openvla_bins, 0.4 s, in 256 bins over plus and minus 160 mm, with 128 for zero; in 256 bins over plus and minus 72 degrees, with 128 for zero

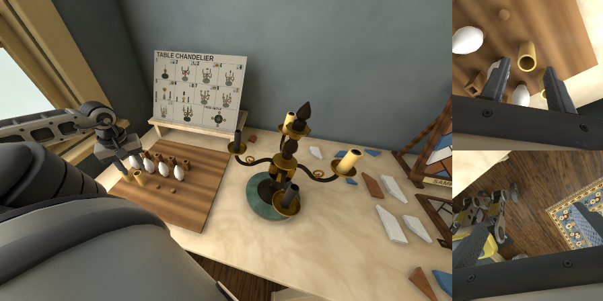R 439 150 -57, 0 72 69, 80 41 -43, 110. L -322 62 524, 0 72 69, -88 33 -34, 44. Base. Head 36 44. Camera 511, 0 -72 -69

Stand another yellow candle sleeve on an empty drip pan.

128 128 128 128 128 128 255 128 149 149 129 127 129 102 128 128 128 128 128
